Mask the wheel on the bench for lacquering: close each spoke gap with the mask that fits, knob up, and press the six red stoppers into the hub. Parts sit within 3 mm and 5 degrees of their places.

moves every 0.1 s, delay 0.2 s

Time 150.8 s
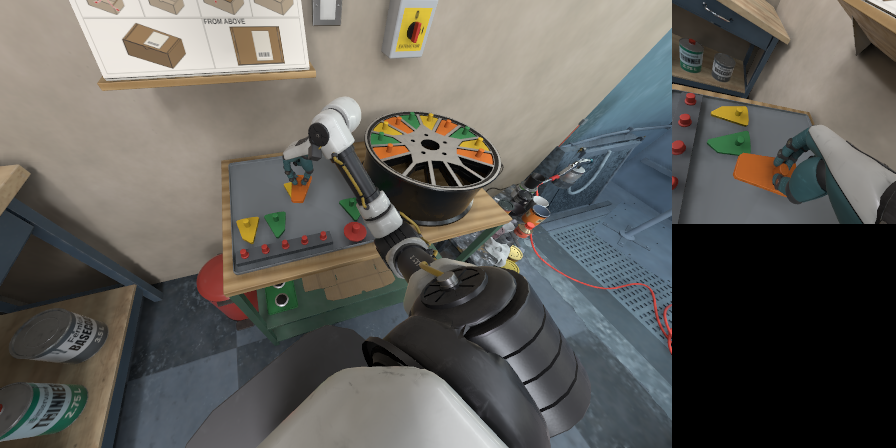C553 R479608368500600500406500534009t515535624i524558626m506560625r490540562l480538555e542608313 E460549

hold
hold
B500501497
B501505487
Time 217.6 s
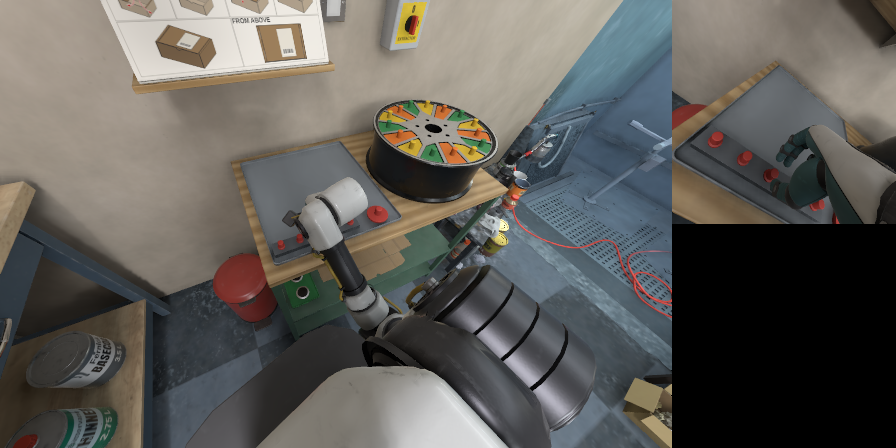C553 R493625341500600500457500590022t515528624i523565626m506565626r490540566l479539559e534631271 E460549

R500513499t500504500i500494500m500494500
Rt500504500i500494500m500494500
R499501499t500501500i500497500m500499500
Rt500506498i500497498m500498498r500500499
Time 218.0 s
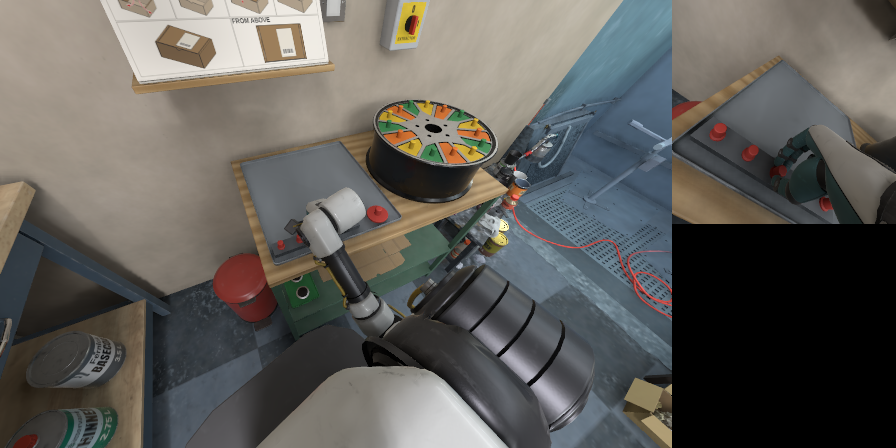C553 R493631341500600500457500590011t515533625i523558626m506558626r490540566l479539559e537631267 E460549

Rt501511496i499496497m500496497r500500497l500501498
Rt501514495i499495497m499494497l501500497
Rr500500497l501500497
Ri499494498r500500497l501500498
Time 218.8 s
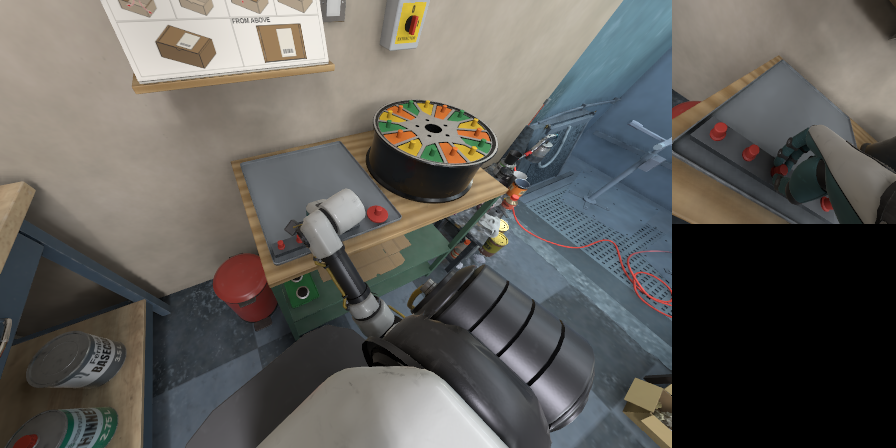C553 R493632341500600500457500590008t515535624i524557625m506558625r490540561l479539555e537631267 E460549

hold
hold
Rt501512496r499501498l500501499
hold
hold
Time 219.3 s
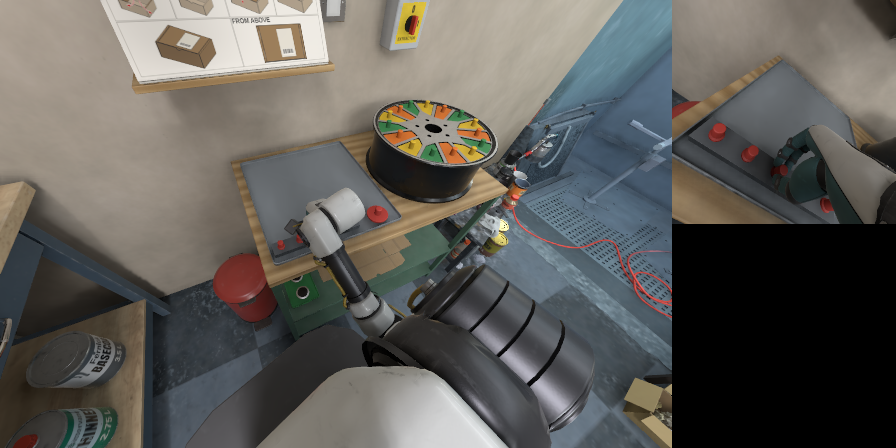C553 R492632341500600500457500590008t515535624i524557625m506557625r490542557l478541552e538631267 E460549

R500497499r500501499l500501499
R500489499
R500479500
R502469505500501500500
R506464513500502500500
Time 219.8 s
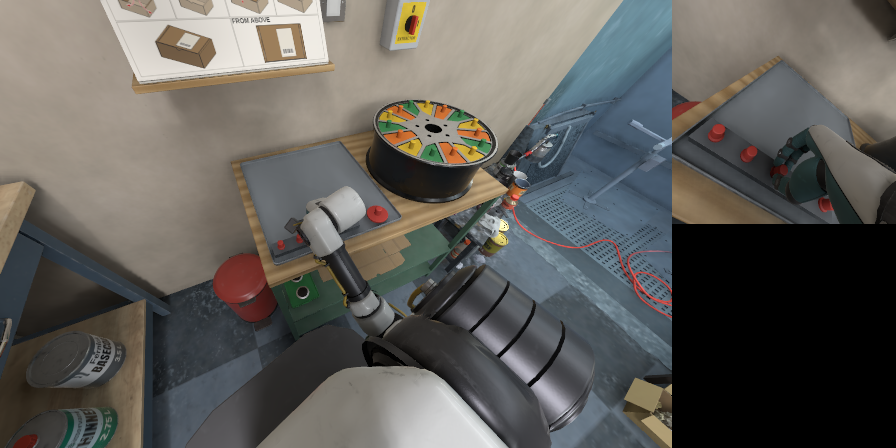C553 R493628341500600500457500590008t515535624i524557625m506558625r490542556l478542551e537631270 E460549

R512463525500505500500
R519465535500507500500
R523466540499510500500
R525465541500512500500
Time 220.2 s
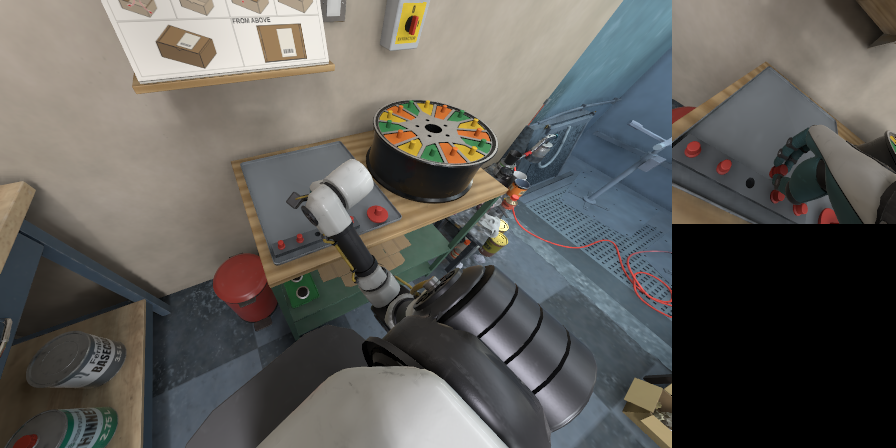C553 R497615350500600500463500593008t515535624i524557625m506558625r490542556l478542551e547624290 E460549

R526464541500514500500
R528464542500515500500
R531465542500516500500
R533465543501516500500
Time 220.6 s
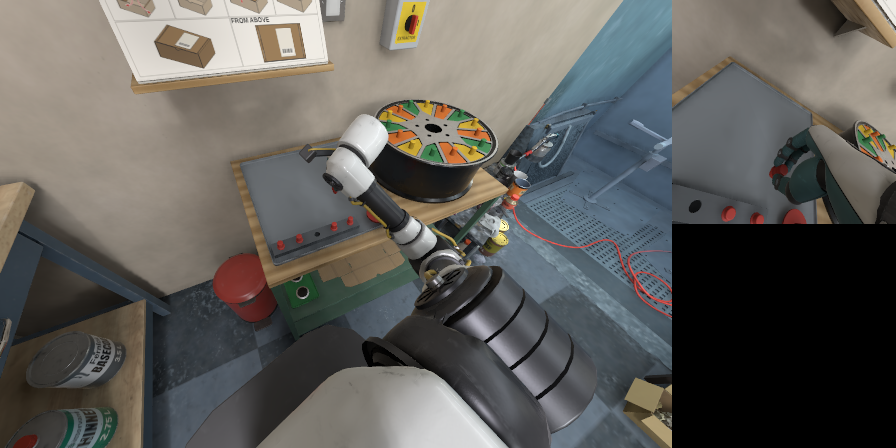C553 R506604364500600499477501597008t515535624i524557625m506558625r490542556l478542551e562609305 E460549

R535467542501516500500
R538468542501516500500
R540471539501516500500
R543472539501516499500
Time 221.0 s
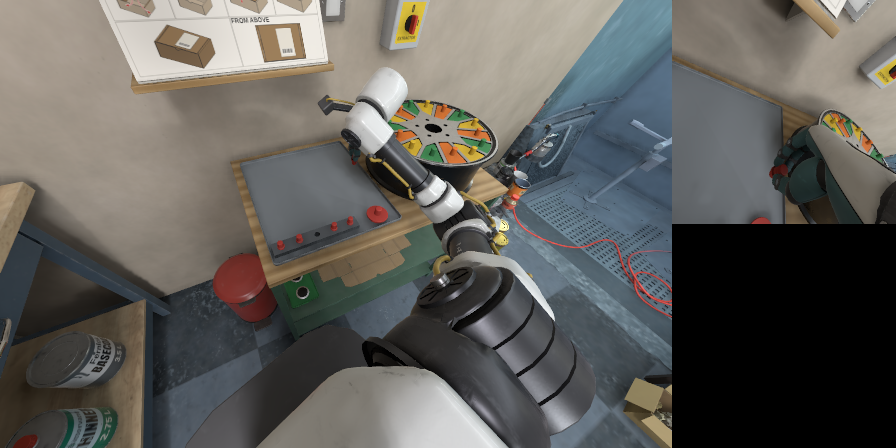C553 R521590384500600499501501600008t515535624i524557625m506558625r490542556l478542551e572588317 E460549

R546475536500515499500
R548479536500514500500
R551483533501513500500
R553486532501512499500
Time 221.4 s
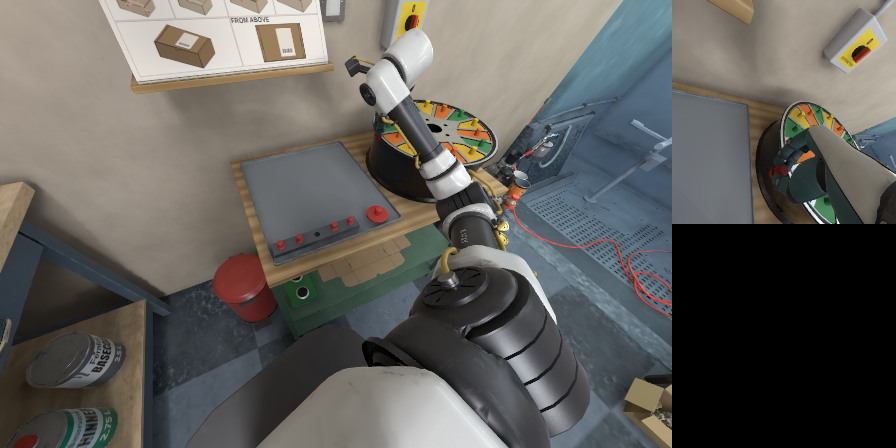C553 R539581399500600498521502598008t515535624i524557625m506558625r490542556l478542551e571581322 E460549

R555489529501510499500
R556494528501508499500
R558498525501507499500
R558502523501506499500
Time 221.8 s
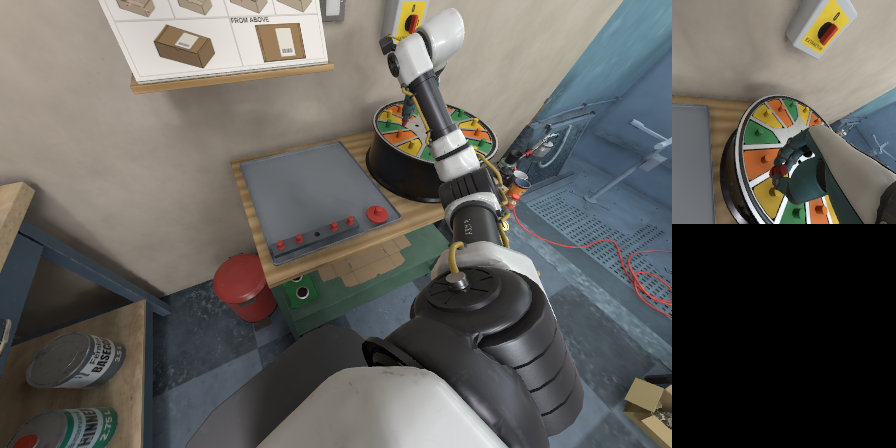C553 R558577410499600499534502594008t515535624i524557625m506558625r490542556l478542551e570576324 E460549

R557506520501504499500
R556510518501503499500
R554512516
R549514514
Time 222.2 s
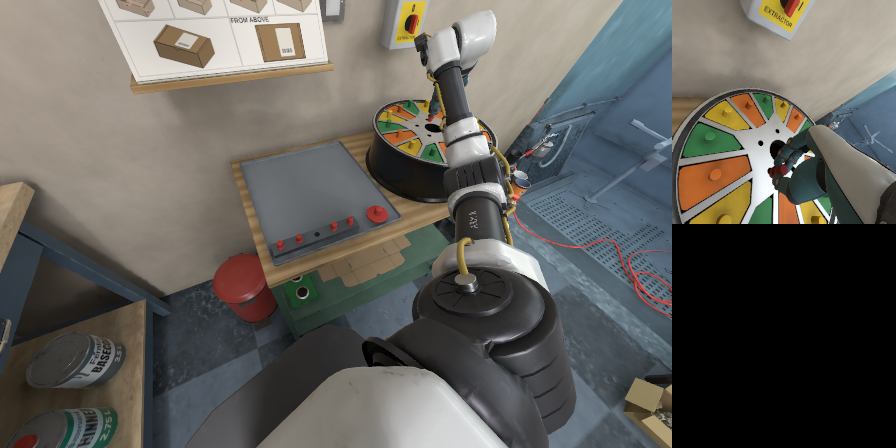C553 R583579420499600499541501591008t515535624i524557625m506558625r490542556l478542551e569569327 E460549

R539516510
R526517505
R514517501
R504516499
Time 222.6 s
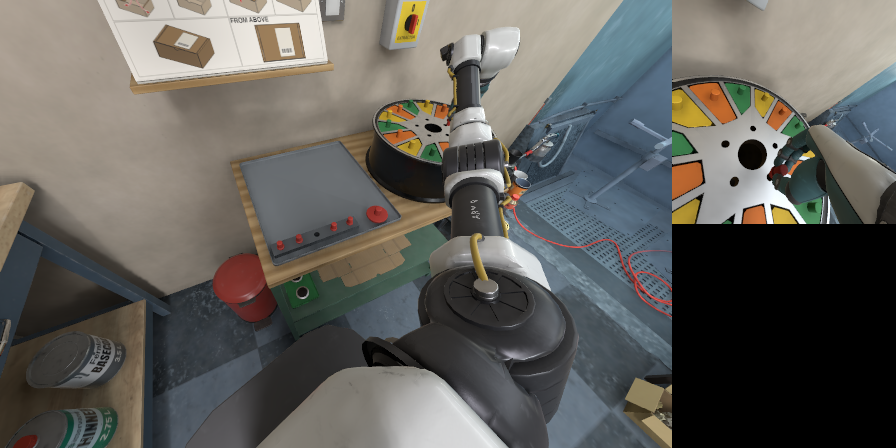C553 R598585425498600499542502591008t515535624i524557625m506558625r490542556l478542551e565563330 E460549

R499510498
R498503497
hold
hold
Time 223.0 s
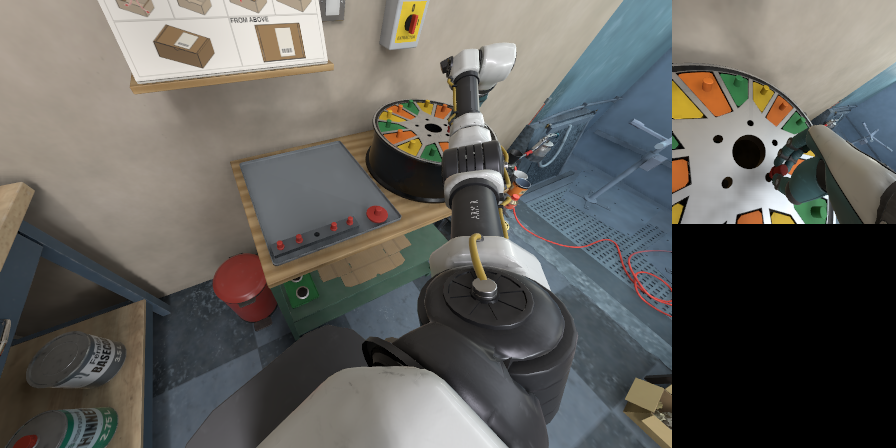C553 R601591425500600499542501591008t515535624i524557625m506558625r490542556l478542551e565564330 E460549

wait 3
R499498495
hold
hold
R499498496
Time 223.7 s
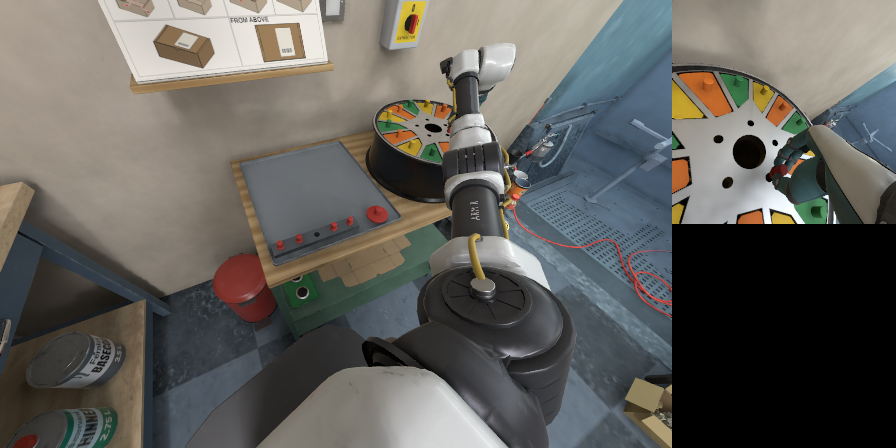C553 R600591425500600499542501591008t515535624i524557625m506558625r490542556l478542551e567565329 E460549

hold
hold
R499500496
R500502495
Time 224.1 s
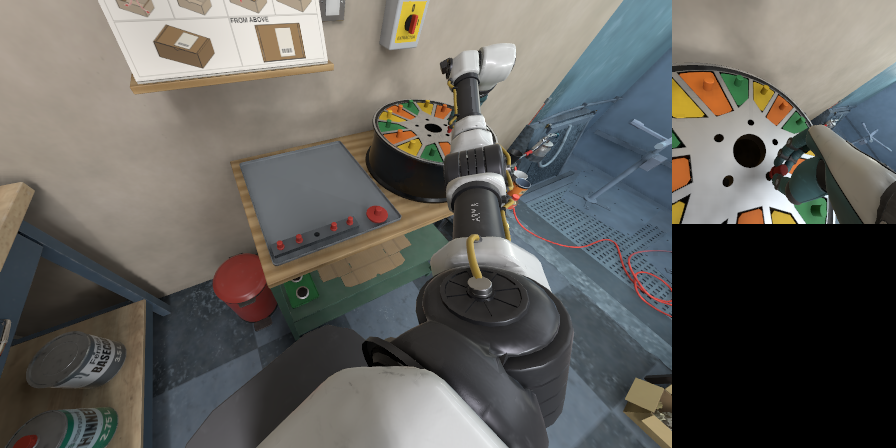C553 R600590425500600500542501591008t515535624i524557625m506558625r490542556l478542551e567565329 E460549

R500503496
R500503496
R499504497
R499505497t500512496i498493498r500501500
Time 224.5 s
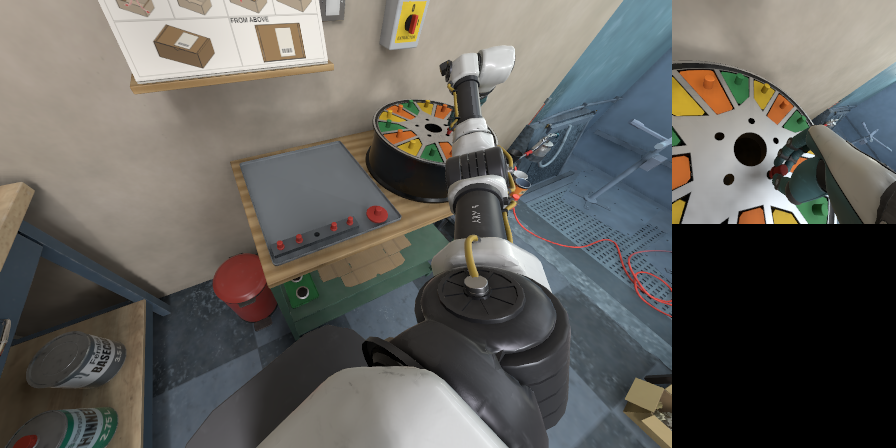C553 R601592425500600500542501591008t515535624i524557625m506558625r490542556l478542551e568566328 E460549

R500506497
R499506496
hold
hold
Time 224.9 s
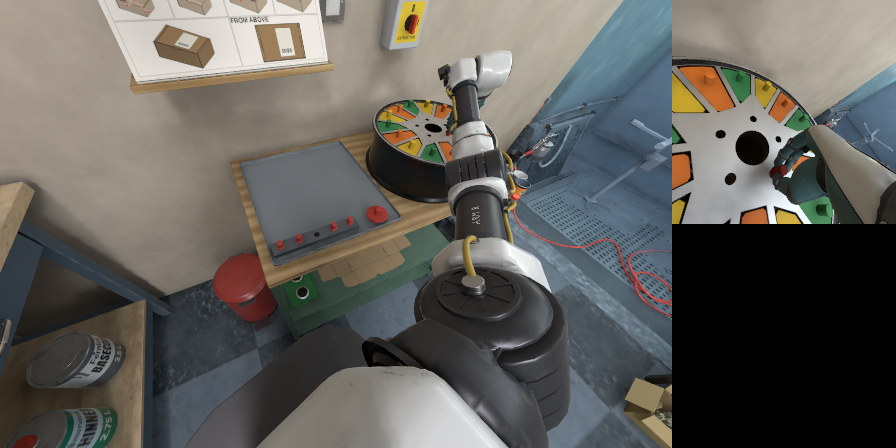C553 R600595425500600499542501591008t515535624i523557625m506558625r490543556l478542551e569568327 E460549

hold
hold
R500503497
R500509497
R500512496
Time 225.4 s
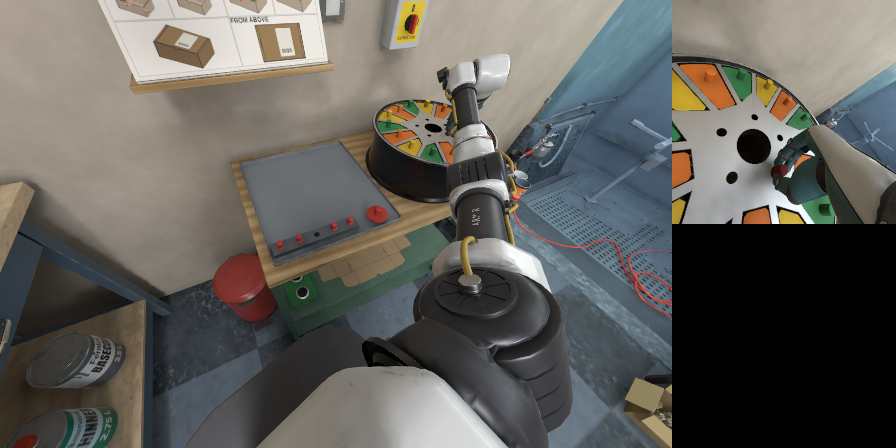C553 R600595425500600500542501591008t515535624i523557625m506558625r490543556l478542551e570568327 E460549

R499514496
R499517497
R500520497
hold
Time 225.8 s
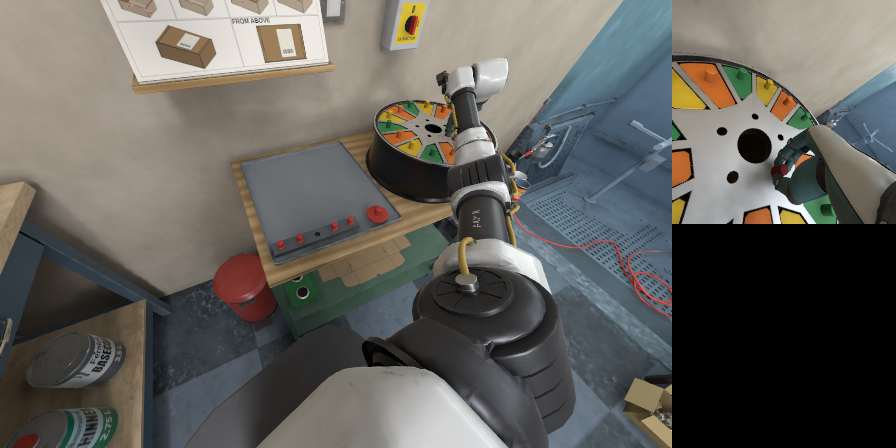C553 R601597425500600502542498591007t515535624i523557625m506558624r490543556l478542551e572569327 E460549

R499518497
R499512497
R499505497
R499500497
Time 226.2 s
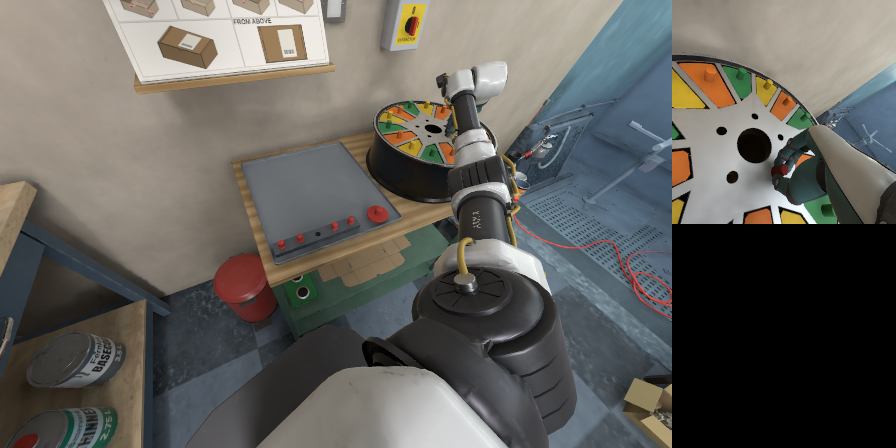C552 R602597426501600503542497591008t515534624i523557625m505557623r490543556l478542551e572569327 E460549

R499496497
R499495496
hold
hold
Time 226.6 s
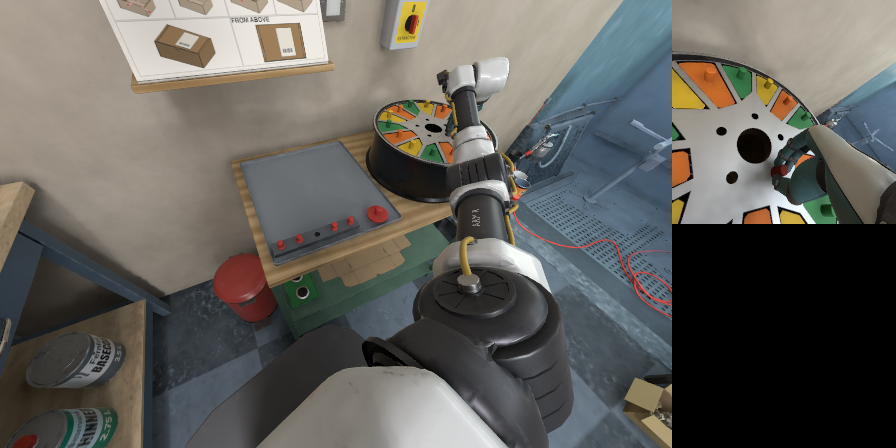C553 R601596425500600500542500591008t515534624i523557625m505557624r490543556l478542551e570568327 E460549

Rt501509497i499496498m500496498
Rt500503499i500498499m500499499
Rt500499500i500501500m500501500
Rt500497500i500503500m500503500
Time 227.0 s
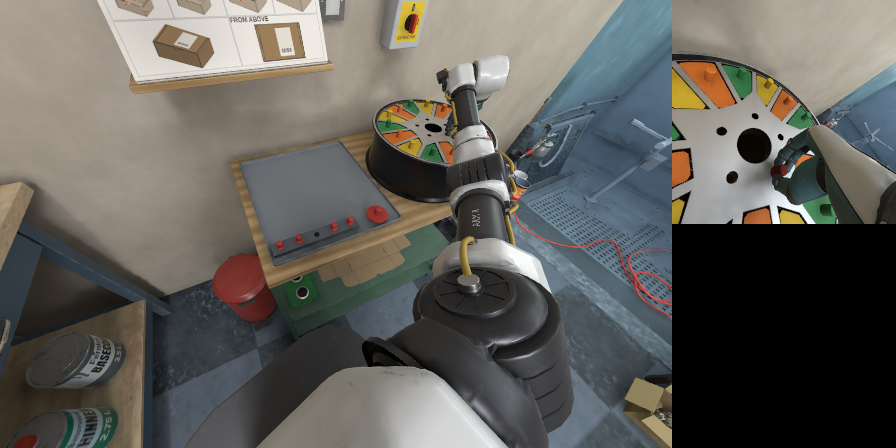C553 R600596424500600499542501591008t515534624i524557625m505557625r490543556l478542551e570568326 E460549

Rt500495500i500505500m500505500
Rt500492500i500509500m500508500r500498503l500498504
R499499497t500495500r500497504l500499503
Ri500504500m501504501r500498506l501498506
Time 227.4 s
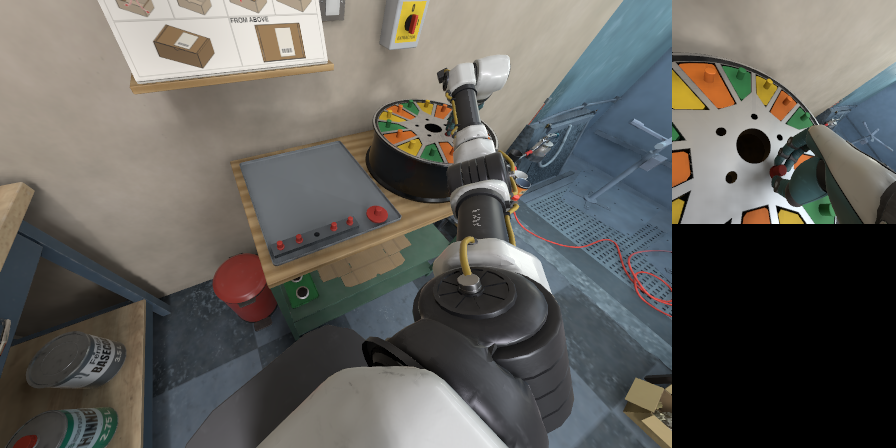C553 R601596424500600500542500591017t515530624i524561625m505561624r490543556l478542551e570568326 E460549

Rl501500503
R499497497l500500503
R499495497r500500502l500500502
R499488496r500500502
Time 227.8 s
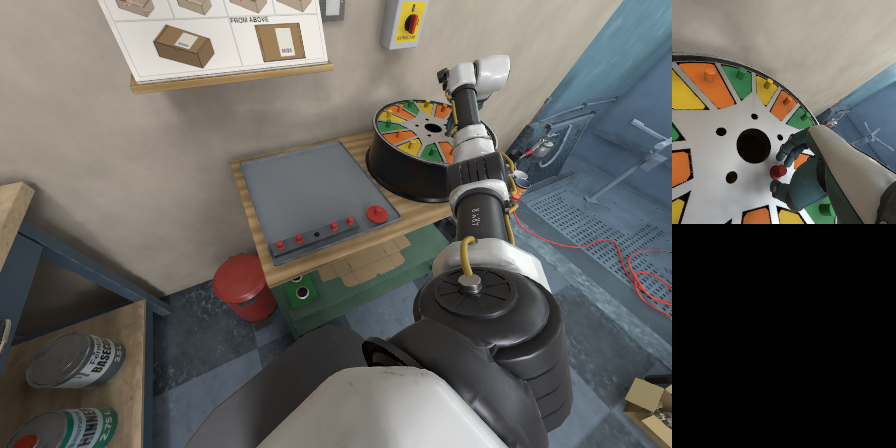C553 R601596425500600500542501591026t515526624i524567625m506567625r490540562l479540557e570568327 E460549

R497480496r500500502
R490473495r500500502l501500501
R479471493500499500500m500501500
R464475489500497499500
